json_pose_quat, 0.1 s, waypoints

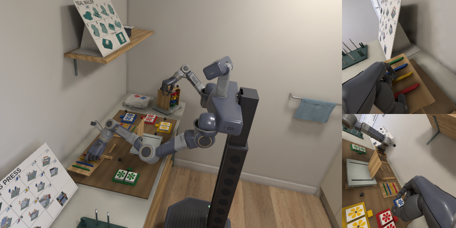R 402 -383 275, 18 18 -97, 69 68 25, 10, tips 15 29 125, 15 64 125, 6 43 75, -10 40 66, -21 39 60. L 703 232 69, 35 0 -94, -9 -100 -4, 24, tips 17 -20 107, 17 -74 108, 6 -45 63, -10 -43 56, -22 -42 50. Base. Camera 108 1253 1024, 13 -87 -48, -98 -20 9
{"right": {"position": [0.402, -0.383, 0.275], "rotation": [0.047, 0.381, 0.916, 0.119], "gripper": 0.010, "thumb": [0.015, 0.029, 0.125], "index": [0.015, 0.064, 0.125], "middle": [0.006, 0.043, 0.075], "ring": [-0.010, 0.040, 0.066], "little": [-0.021, 0.039, 0.060]}, "left": {"position": [0.703, 0.232, 0.069], "rotation": [0.010, -0.983, 0.048, -0.178], "gripper": 0.024, "thumb": [0.017, -0.020, 0.107], "index": [0.017, -0.074, 0.108], "middle": [0.006, -0.045, 0.063], "ring": [-0.010, -0.043, 0.056], "little": [-0.022, -0.042, 0.050]}, "base": [0.000, 0.000, 0.000]}

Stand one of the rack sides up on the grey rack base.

{"right": {"rotation": [0.047, 0.383, 0.915, 0.115], "gripper": 0.011, "thumb": [0.015, 0.029, 0.124], "index": [0.016, 0.064, 0.126], "middle": [0.006, 0.044, 0.074], "ring": [-0.010, 0.040, 0.067], "little": [-0.021, 0.039, 0.059]}, "left": {"position": [0.697, 0.225, 0.088], "rotation": [0.026, -0.979, 0.103, -0.173], "gripper": 0.008, "thumb": [0.018, -0.041, 0.099], "index": [0.020, -0.054, 0.098], "middle": [0.006, -0.045, 0.062]}}
